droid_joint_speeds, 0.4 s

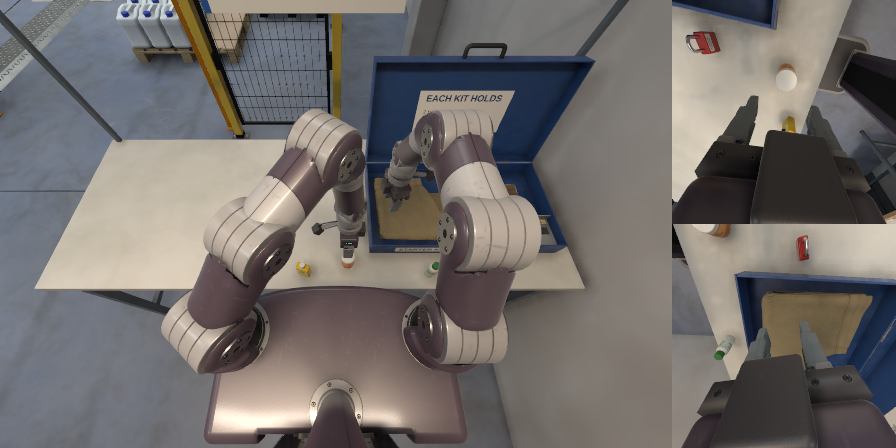R joints -1 36 44 69 0 31 -102, 485 -184 1001, -1 0 -100, 97 23 -1, 44. L joints -38 50 13 107 0 10 -51, 347 -38 976, 1 0 -100, -100 0 -1, 70. Torso joints 892. Base. Head 0 62. Camera 7 -2 1749, 47 0 -88, 0 -100 0

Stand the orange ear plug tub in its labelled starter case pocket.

[0.00, 0.00, 0.00, 0.00, 0.00, 0.00, 0.00, 0.54, -0.06, 0.26, 0.03, -0.21, -0.01, -0.08, 0.05, 0.25, 0.000, 0.000, 0.000, 0.000, 0.00, 0.00]
